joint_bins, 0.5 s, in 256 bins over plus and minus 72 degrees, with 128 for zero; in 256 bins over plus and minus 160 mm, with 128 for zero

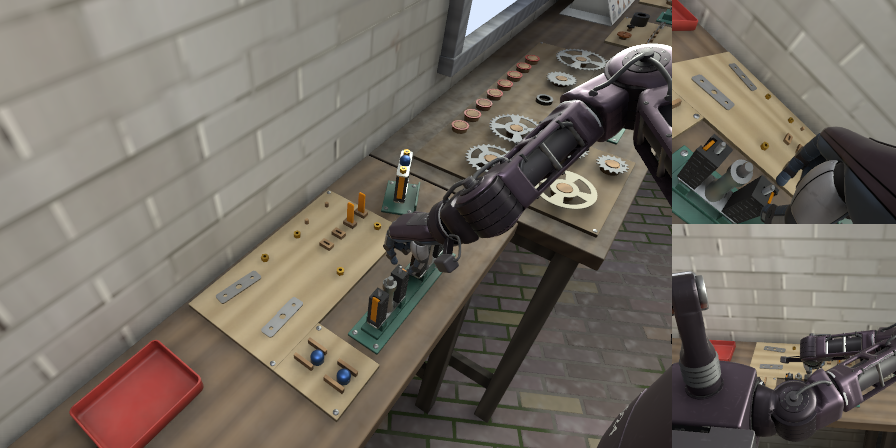R joints 106 58 -125 135 41 -67 92, 436 -176 967, 1 -2 -100, 100 -1 1, 11, tips 12 23 105, 13 56 105, 5 37 60, -8 34 55, -18 33 49. Torso joints 694. Base. Camera 223 276 1536, 44 -56 -70, -79 -62 1

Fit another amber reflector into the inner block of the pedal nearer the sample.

139 131 133 119 147 132 110 43 128 126 128 127 129 128 128 128 128 128 128 128 128 128 128 128 128 128 128
